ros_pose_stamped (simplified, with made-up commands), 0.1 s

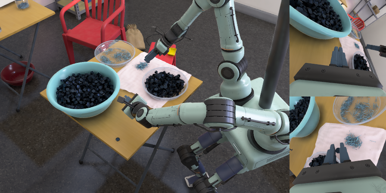R 215 -479 93, 67 -12 -73, -43 -86 -25, 17. L 399 -238 89, 11 -90 -42, -82 -32 47, 2. Camera 588 573 975, -22 -65 -72, -95 32 0
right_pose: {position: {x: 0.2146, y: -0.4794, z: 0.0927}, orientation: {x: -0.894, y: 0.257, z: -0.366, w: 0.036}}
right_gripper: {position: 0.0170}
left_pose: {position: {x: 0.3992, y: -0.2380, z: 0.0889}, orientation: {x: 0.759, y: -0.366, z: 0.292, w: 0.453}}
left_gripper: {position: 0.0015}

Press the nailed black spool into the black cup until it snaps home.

right_pose: {position: {x: 0.2273, y: -0.4635, z: 0.1093}, orientation: {x: -0.878, y: 0.294, z: -0.364, w: 0.095}}
right_gripper: {position: 0.0000}
left_pose: {position: {x: 0.3980, y: -0.2373, z: 0.0997}, orientation: {x: 0.781, y: -0.275, z: 0.256, w: 0.498}}
left_gripper: {position: 0.0000}
